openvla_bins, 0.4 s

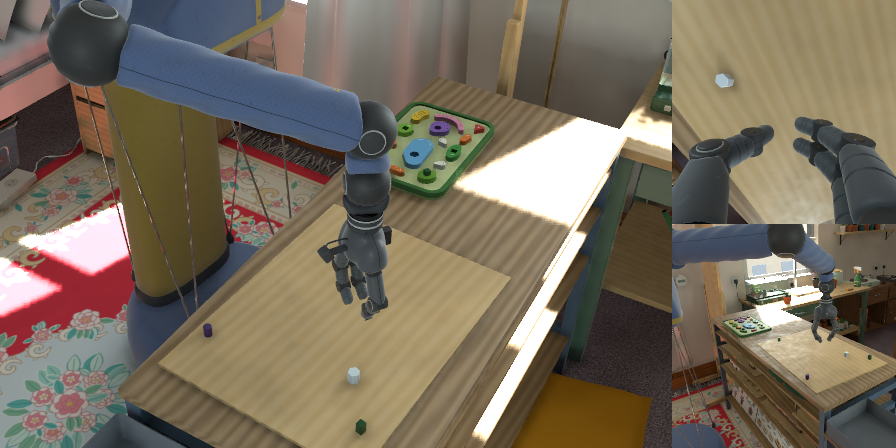R 45 137 1580, -2 77 64, -43 -58 69, 25, tips 0 -25 176, 15 23 178, -15 23 178. Base. Camera 1185, 1 -78 -63

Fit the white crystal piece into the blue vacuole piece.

121 168 80 128 159 153 42 128 128 128 128 128 128 128 128 128 128 128 128
